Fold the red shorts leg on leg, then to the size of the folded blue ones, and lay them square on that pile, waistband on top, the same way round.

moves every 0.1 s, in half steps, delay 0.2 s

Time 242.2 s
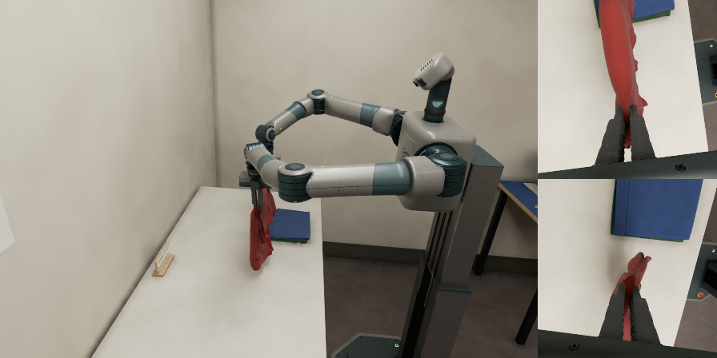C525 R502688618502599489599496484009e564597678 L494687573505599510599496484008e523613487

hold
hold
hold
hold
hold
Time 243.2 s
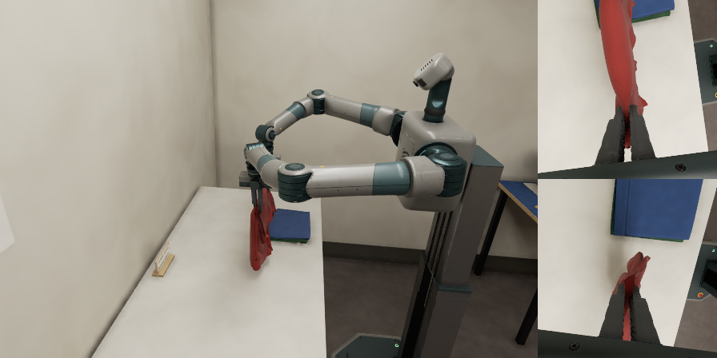C525 R502688618502599489599496484009e564597678 L494687573505599510599496484008e523613487

hold
hold
hold
hold
hold
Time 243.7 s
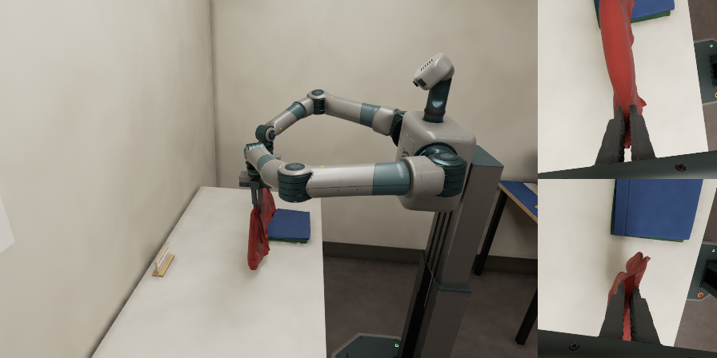C525 R502688618502599489599496484009e564597678 L494687573505599510599496484008e523613487

hold
hold
hold
hold
hold
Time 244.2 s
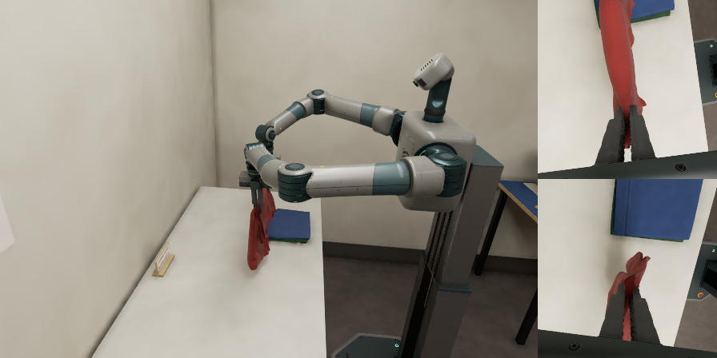C525 R502688618502599489599496484009e564597678 L494687573505599510599496484008e523613487

hold
hold
hold
hold
hold
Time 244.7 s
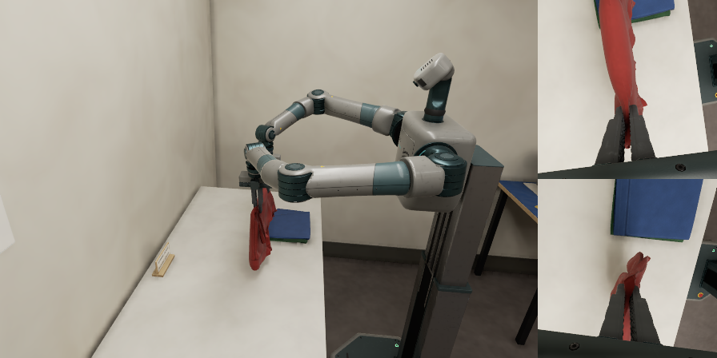C525 R502688618502599489599496484009e564597678 L494687573505599510599496484008e523613487

hold
hold
hold
hold
hold
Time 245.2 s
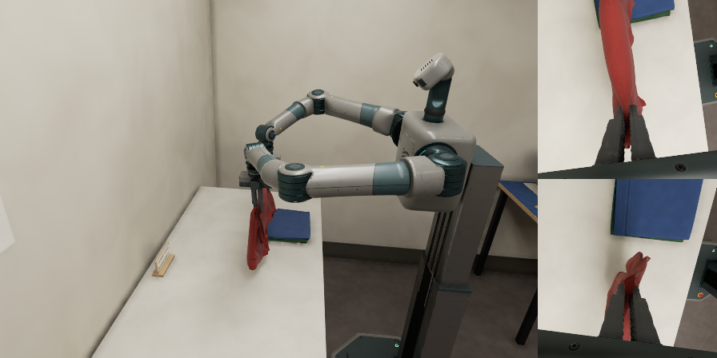C525 R502688618502599489599496484009e564597678 L494687573505599510599496484008e523613487

hold
hold
hold
B500497500
B499490500
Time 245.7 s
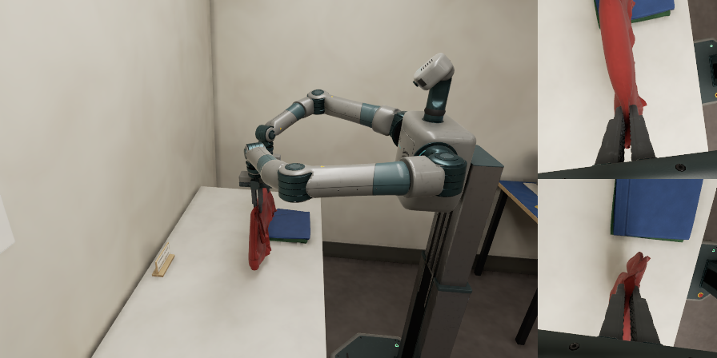C525 R502688618502599489599496484009e564597678 L494687573505599510599496484008e523613487

B499479500
L504496504498500502500 B498468500
B497458500
B496450500
B497443500
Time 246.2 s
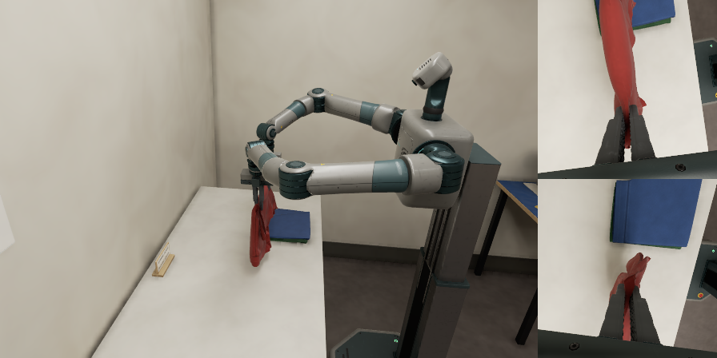C525 R504688629502599490599496484009e566597690 L496687584505599510599497484008e525612499

B497438500
B496436500
B495435500
L504498498 B496436500
B496438500
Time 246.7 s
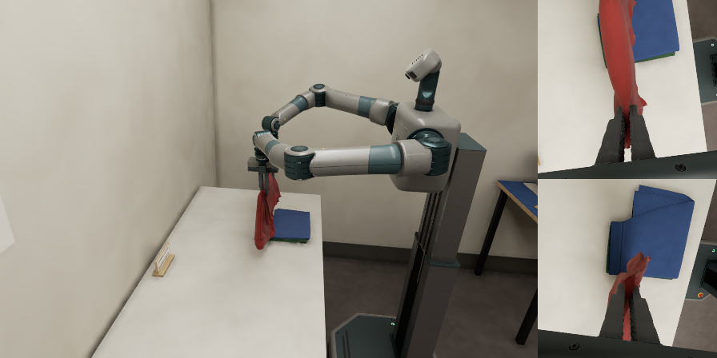C525 R509688662502599489599496484009e572597721 L502687616505599509599497484008e531612531

B496443499
B497449499
B498457500
B498466500
B498477500
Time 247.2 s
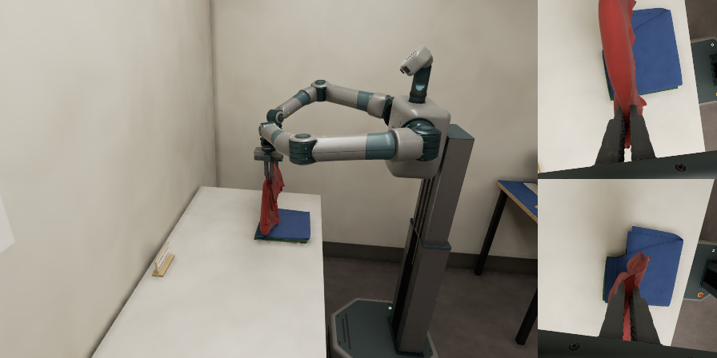C525 R515688691502599489599496483009e576597749 L507687645504600509599497483008e536612559

B499487500
hold
hold
hold
hold
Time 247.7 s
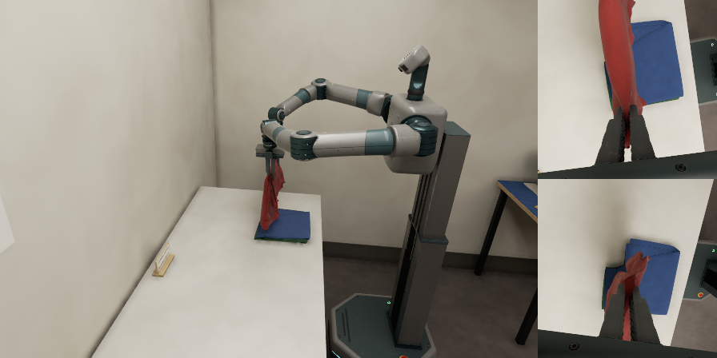C525 R516688696502599489599496484009e577597755 L508687651505599509599497484008e537612565

hold
hold
hold
hold
hold
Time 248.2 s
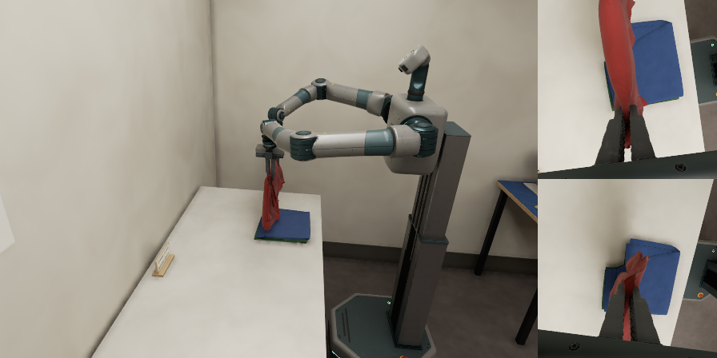C525 R516688697502599489599496483009e578597756 L508687651505599509599497483008e537612566

hold
R498498498 L500498498
R494498501500500502500 L494498499500500502500
R486500499 L488500499
R482500500500498504500 L484500498500498504500
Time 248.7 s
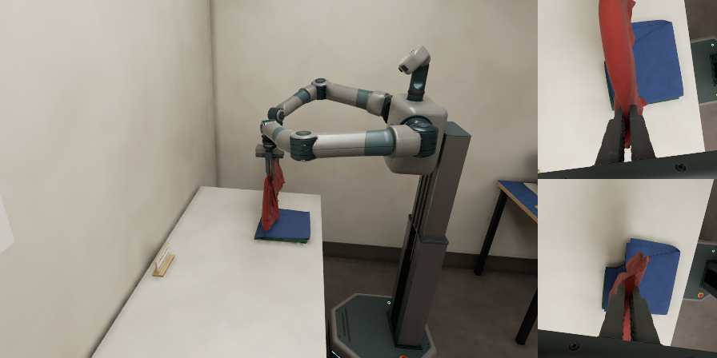C525 R515688696502599489599496484009e578597756 L508688651504599509599497484008e537612566

R476500498501498506500 L480500498500498504500
R472500499501498506500 L476500496501498506500
R470500499501498506500 L472500497501498506500
R468500499501498506500 L470500497501498508500
R466500499501498508500 L468500499501498508500
